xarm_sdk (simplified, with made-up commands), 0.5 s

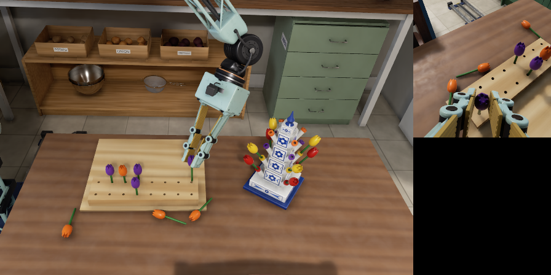R 833 -268 137, -40 -45 -80, -70 71 -6, 23. Base. Camera 792 -1002 870, 8 74 -66, 100 -6 5
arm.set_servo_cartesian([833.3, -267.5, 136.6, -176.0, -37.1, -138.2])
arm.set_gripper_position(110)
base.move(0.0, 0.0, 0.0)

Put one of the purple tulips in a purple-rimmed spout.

arm.set_servo_cartesian([904.0, -242.0, 230.9, -170.7, -22.3, -144.8])
arm.set_gripper_position(80)
base.move(0.2, 0.0, 0.0)
